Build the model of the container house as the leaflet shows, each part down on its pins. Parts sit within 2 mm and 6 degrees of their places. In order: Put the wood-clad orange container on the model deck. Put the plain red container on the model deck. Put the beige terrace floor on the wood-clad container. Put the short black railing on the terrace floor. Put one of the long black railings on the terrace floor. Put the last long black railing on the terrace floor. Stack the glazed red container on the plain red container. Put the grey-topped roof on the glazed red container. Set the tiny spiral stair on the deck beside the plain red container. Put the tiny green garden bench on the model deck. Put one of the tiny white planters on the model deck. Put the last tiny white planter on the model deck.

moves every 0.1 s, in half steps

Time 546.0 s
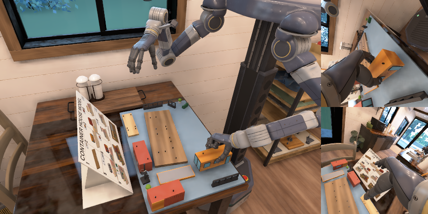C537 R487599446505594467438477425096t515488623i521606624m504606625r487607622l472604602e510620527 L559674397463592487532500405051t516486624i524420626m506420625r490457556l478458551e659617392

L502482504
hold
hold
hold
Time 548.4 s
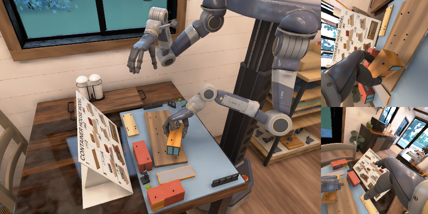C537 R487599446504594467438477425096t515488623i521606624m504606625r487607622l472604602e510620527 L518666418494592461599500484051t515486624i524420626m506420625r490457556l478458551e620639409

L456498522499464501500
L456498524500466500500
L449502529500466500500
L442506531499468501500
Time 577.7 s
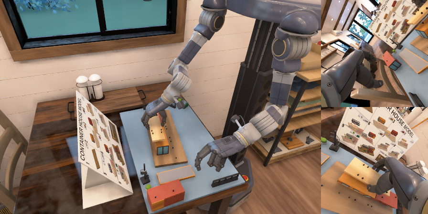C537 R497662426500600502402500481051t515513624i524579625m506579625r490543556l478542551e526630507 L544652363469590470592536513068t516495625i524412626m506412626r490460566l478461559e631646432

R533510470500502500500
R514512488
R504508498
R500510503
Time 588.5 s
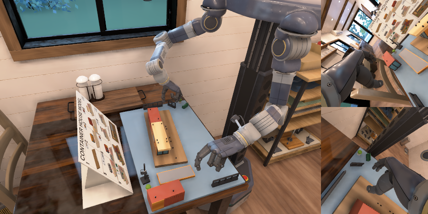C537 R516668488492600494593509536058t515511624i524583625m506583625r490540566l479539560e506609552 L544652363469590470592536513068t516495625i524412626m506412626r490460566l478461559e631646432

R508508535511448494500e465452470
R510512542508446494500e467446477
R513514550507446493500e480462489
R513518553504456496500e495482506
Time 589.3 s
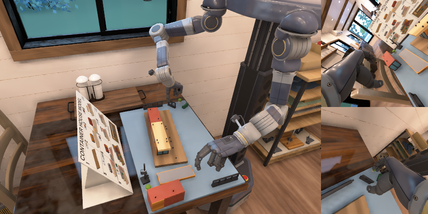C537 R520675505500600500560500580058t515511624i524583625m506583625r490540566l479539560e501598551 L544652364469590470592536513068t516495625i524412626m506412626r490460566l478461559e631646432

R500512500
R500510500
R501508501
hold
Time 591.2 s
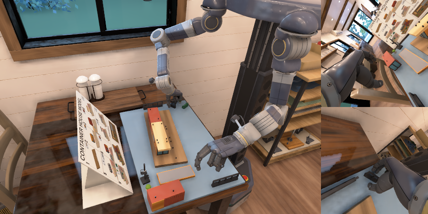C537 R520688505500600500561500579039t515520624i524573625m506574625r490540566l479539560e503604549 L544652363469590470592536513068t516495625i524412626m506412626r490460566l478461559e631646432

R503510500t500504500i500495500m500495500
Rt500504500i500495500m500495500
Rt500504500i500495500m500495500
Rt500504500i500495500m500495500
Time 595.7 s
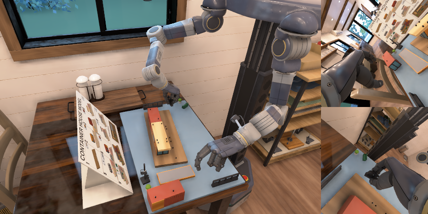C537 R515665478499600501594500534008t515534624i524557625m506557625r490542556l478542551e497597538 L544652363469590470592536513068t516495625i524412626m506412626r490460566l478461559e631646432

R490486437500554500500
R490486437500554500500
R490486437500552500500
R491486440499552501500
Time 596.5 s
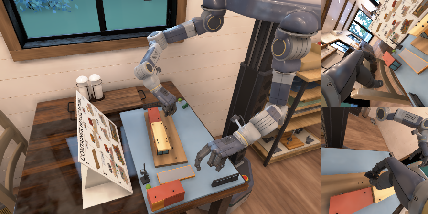C537 R511659450501600502589500455008t515534624i524557625m506557625r490542556l478542551e499601532 L544652363469590470592536513068t516495625i524412626m506412626r490460566l478461559e631646432

R489488438499554501500e498498490
R492488438500554500500e499500486
R492488438499554499500e498496485
R490490437499554501500
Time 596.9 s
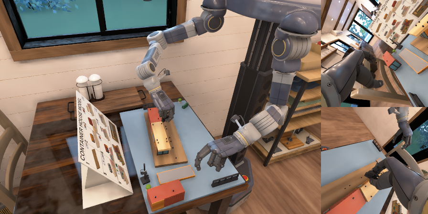C537 R508657435502600501563500423008t515534624i524557625m506557625r490542556l478542551e498600529 L544652363469590470592536513068t516495625i524412626m506412626r490460566l478461559e631646432

R490492437499552501500
R490494434500552500500
R487498425500550500500
R487504420499546501500e501484441
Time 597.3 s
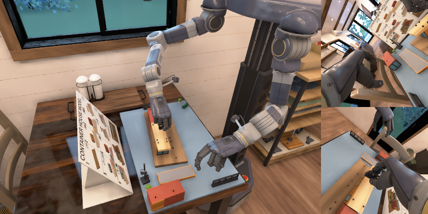C537 R505656419502600501530500405008t515534624i524557625m506557625r490542556l478542551e498598521 L544652363469590470592536513068t516495625i524412626m506412626r490460566l478461559e631646432

R489514432499532501500e505490445
R492522452500518500500
R496524475
R500520492499502501500
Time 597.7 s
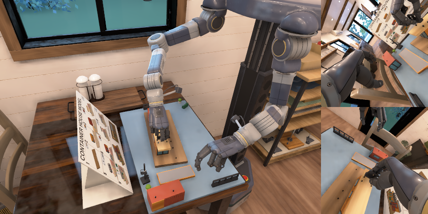C537 R504661410503600501518500402008t515534624i524557625m506557625r490542556l478542551e499598511 L544652363469590470592536513068t516495625i524412626m506412626r490460566l478461559e631646432

R501516501
R502514504
R500512503
R501508501
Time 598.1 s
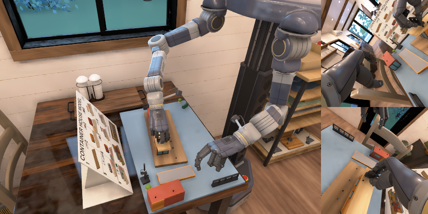C537 R504664410502600500518500402008t515534624i524557625m506557625r490542556l478542551e500600511 L544652363469590470592536513068t516495625i524412626m506412626r490460566l478461559e631646432

R501504501t502511496r500501500
hold
hold
hold
hold
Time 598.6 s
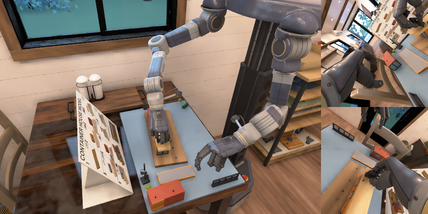C537 R504665410502600500518500402008t516534624i524557625m506557625r490543556l478542551e501600511 L544652363469590470592536513068t516495625i524412626m506412626r490460566l478461559e631646432

hold
hold
R500496503
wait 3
R500500503497498500500
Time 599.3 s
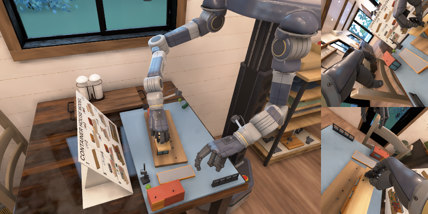C537 R504664410502600500518500402008t516534624i524557625m506557625r490543556l478542551e500600511 L544652363469590470592536513068t516495625i524412626m506412626r490460566l478461559e631646432

R500502503496498499500
R499502504494498497500
R499500504494496497500
R502504504496498499500
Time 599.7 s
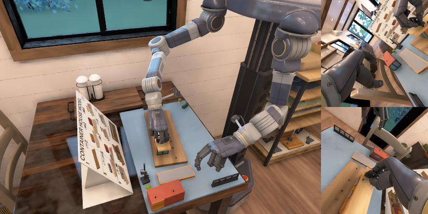C537 R503665410504600496520495402008t516534624i524557625m506557625r490543556l478542551e501602513 L544652363469590470592536513068t516495625i524412626m506412626r490460566l478461559e631646432

R503508503
R501510501
R500510500
R501506501
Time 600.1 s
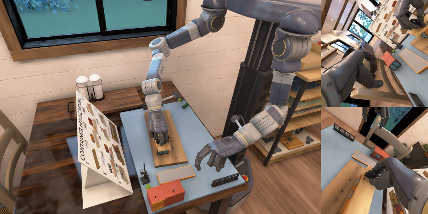C537 R503667410504600496520495402008t516534624i524557625m506557625r490543556l478542551e502604513 L544652363469590470592536513068t516495625i524412626m506412626r490460566l478461559e631646432

R501502501
hold
Rt501510497i498493497
hold
hold
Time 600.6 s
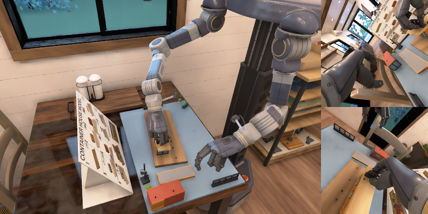C537 R503667410504600496520495402008t516534624i523557625m506557625r490543556l478542551e502604513 L544652363469590470592536513068t516495625i524412626m506412626r490460566l478461559e631646432

Rt500505499i500497499m500498499
R501498501t500501500i501500500m500501500
Rt500499500i500502500m500502500
Rt500497500i500503500m500503500
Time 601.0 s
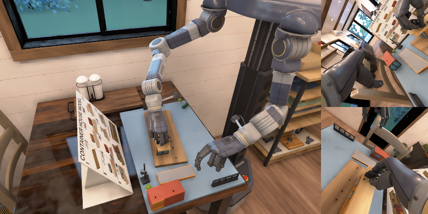C537 R503667410504600496520495402010t516533624i524558625m506558625r490543556l478542551e502604513 L544652363469590470592536513068t516495625i524412626m506412626r490460566l478461559e631646432

Rt500496500i500504500m500504500
Rt500493500i500507500m500507500r500499502l500499501
Rt499492500m500506500r500497503l500500503
Rt499493500r500498506l500499503
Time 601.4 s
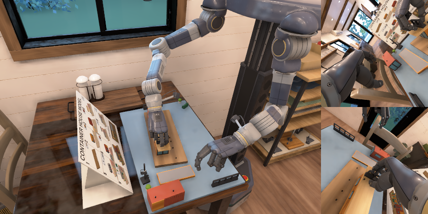C537 R503667410504600496520495402022t516528624i524565625m506565625r490541558l478541552e502604513 L544652363469590470592536513068t516495625i524412626m506412626r490460566l478461559e631646432

R503496503t499495500i500502500r500499504l501498506 L503500503t499496500i500503500m500504500
R501486501t499496500 L510506507500504497500t499495500i500504500m500505500
R500470503t500501500r500500502l500500503e492482500 L519512509498508496500
R500450503t500504500r500500502l500500502e486470503 L523514510498516493500t500498500i499500500m500501500
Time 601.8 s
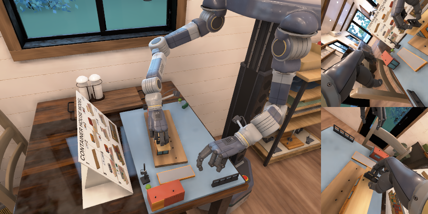C537 R503664410504600496520495402029t515523624i524567625m506566625r490540562l478540558e501602513 L546654364470591470593535510060t515491625i524415626m506416626r490460566l478461559e631646434

R499438504r500500502e485466505 L523514510498522487500t501491500i499504500m500505499r500500498l501500499
R496446513499500501500r500500502 L520514511497528486500t500498500i500501500m500502500r499500500l501500500
R491462524497500503500r500500502 L520514511495532485500t500492499i500505499m500504499r500500498l501499499
R483476547490500510500r500500502l501500501 L520514511495532485500t500504500i501500500m500498500r500500501l500500501
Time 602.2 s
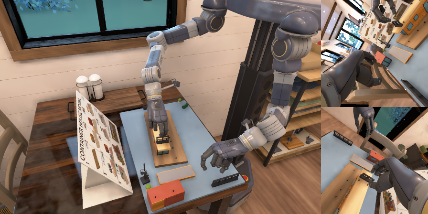C537 R502653412502600495520494402025t515527624i524567625m506566625r490540565l478539559e498597517 L550657366473593474596525490052t515486624i523418626m506419625r490460565l479461559e633646429

R477482566485500519500 L520512511494534486500i500499500
R476490576481500523500e501508599 L519512512494534486500
R475494577481500523500e511512600 L519512512495534487500e517486458
R473498582485500522500e521514598 L520512511495534487500e518484460
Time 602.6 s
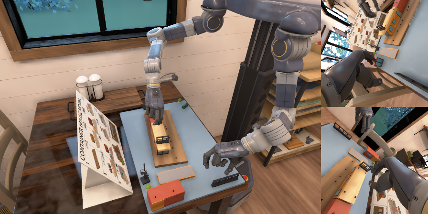C537 R496651427486597482522485404025t515527624i524567625m506566625r490540566l479539560e498599538 L554660369476594476592514465057t515489625i523417626m506417625r490460566l479461560e636644421

R469502586489502520500e528512597 L522514509495534487500
R467504589492502517500e533510591 L519514509495534487500
R467504589496500516500e536506585 L519512509498534487500
R472504580495500514500e537504572 L519512509499534486500
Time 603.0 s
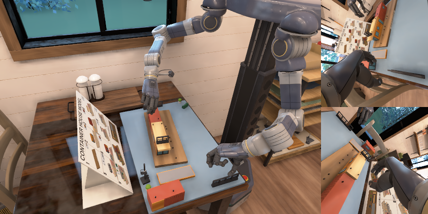C537 R487651446473593475523481404025t515527624i524567625m506566625r490540566l479539560e505601559 L559663371480596479581504442058t515490625i523417626m506417625r490460566l479461560e639640413

R477502566495500512500 L517514508501534484500
R482502549496500507500 L517514508504532484500
R486502536499500504500 L516514506505532486500
R491500524 L517514505506532484500
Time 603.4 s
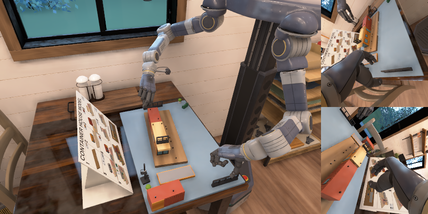C537 R483652457467590472524480405025t515527624i524567625m506566625r490540566l479539560e512602570 L563667372486598486564498423058t515490625i523417626m506417625r490460566l479461560e639636404

R496500516 L516512506509532484500
R499500507 L516514506511532485500
L516516506511530485500
R501498501 L516518506509528487500
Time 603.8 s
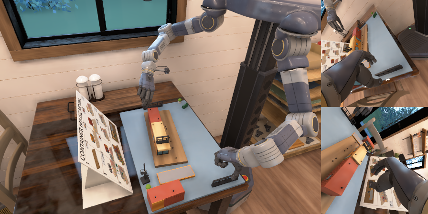C537 R482652459467590472524480405025t515527624i524567625m506566625r490540566l479539560e513602571 L566670374496600496543498410058t515490625i523417626m506417625r490460566l479461560e635631396

L516520506508524491500
L513520507504516496500
L509520505501508499500
L506520503
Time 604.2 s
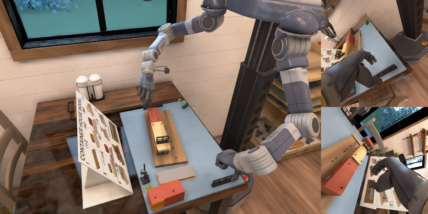C537 R482652459467590473524480405025t515527624i524567625m506566625r490540566l479539560e513602571 L569675375500600500531500405058t515490625i523417626m506417625r490460566l479461560e633630394

L503518503
L501514501
L501508501
hold
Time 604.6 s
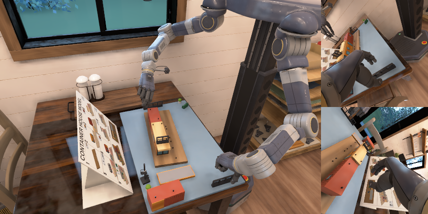C537 R482652459467590473524480405025t515527624i524567625m506566625r490540566l479539560e513602571 L569678375500600500531500405058t515490625i523417626m506417625r490460566l479461560e633630394

L501500501
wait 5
L503498500
hold
hold
hold
L501510499500500497500t500495500i500505500m500505500
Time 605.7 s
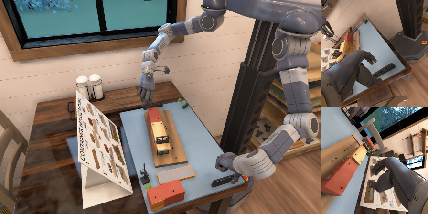C537 R482652459467590473524480405025t515527624i524567625m506566625r490540566l479539560e513602571 L569678375500600500531500405058t515490625i523417626m506417625r490460566l479461560e633630394

L501522499500502497500
L500534500t500495500i500505500m500505500
L500540500t500496500i500505500m500505500e494500500
L501536501t500496500i500505500m500505500e497498500
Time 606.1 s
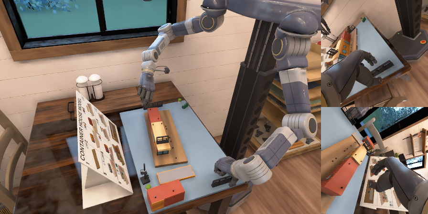C537 R482652459467590473524480405025t515527624i524567625m506566625r490540566l479539560e513602571 L569685375501600500530500405046t515484625i523423626m506423625r490460566l479461560e632630394

L501526501t500496500i500505500m500505500
L501516501t500496500i500505500m500505500
L501510501t500495500i500505500m500505500
Lt500495500i500506500m500505500
